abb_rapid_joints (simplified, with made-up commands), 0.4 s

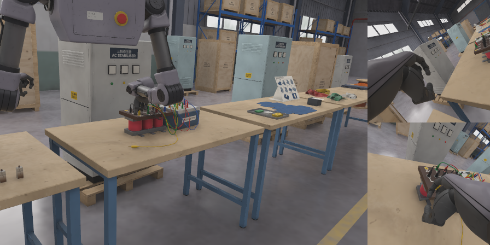R joints -20 10 111 -4 -52 40, 388 -334 159, 13 16 -98, 89 -46 4, 10, tips 16 29 108, 22 64 110, 5 43 74, -11 40 66, -27 38 59. L joints -3 13 113 63 -51 -45, 510 173 284, 42 -43 -80, -62 51 -60, 10, tips 15 -29 108, 22 -64 109, 5 -44 74, -11 -40 66, -27 -37 60. Torso joints 710. Base. Camera -1069 351 552, 79 -55 -26, -56 -83 7
T_ROB_R: MoveAbsJ [-20.3,10.4,111.0,-4.2,-51.6,40.0], v10, fine, tool0;
T_ROB_R: g_MoveTo 9.6;
T_ROB_R: Set_thumb [15.9,29.1,108.4];
T_ROB_R: Set_index [22.4,64.0,109.7];
T_ROB_R: Set_middle [5.0,43.3,74.5];
T_ROB_R: Set_ring [-11.3,39.9,66.3];
T_ROB_R: Set_little [-27.1,37.9,59.4];
T_ROB_L: MoveAbsJ [-2.9,13.3,112.6,62.8,-50.6,-44.7], v10, fine, tool0;
T_ROB_L: g_MoveTo 9.9;
T_ROB_L: Set_thumb [15.3,-28.9,108.2];
T_ROB_L: Set_index [22.4,-63.8,109.3];
T_ROB_L: Set_middle [5.0,-43.8,74.1];
T_ROB_L: Set_ring [-11.3,-40.0,66.1];
T_ROB_L: Set_little [-27.0,-37.4,59.6];
Set_torso [710.4];
Set_base [0.0,0.0,0.0];

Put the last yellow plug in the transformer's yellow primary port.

T_ROB_R: MoveAbsJ [-31.9,12.8,107.1,9.3,-35.0,41.7], v300, fine, tool0;
T_ROB_R: g_MoveTo 9.9;
T_ROB_R: Set_thumb [15.9,28.4,108.0];
T_ROB_R: Set_index [22.5,64.8,109.7];
T_ROB_R: Set_middle [5.0,43.3,74.4];
T_ROB_R: Set_ring [-11.4,39.6,66.5];
T_ROB_R: Set_little [-27.4,37.9,59.5];
T_ROB_L: MoveAbsJ [-2.9,13.2,112.6,62.7,-50.6,-44.7], v10, fine, tool0;
T_ROB_L: Set_thumb [15.4,-29.0,108.1];
T_ROB_L: Set_index [22.3,-63.2,109.6];
T_ROB_L: Set_middle [5.0,-43.8,74.0];
T_ROB_L: Set_ring [-11.3,-40.0,66.6];
T_ROB_L: Set_little [-27.5,-37.3,59.7];
Set_base [0.1,0.0,0.0];
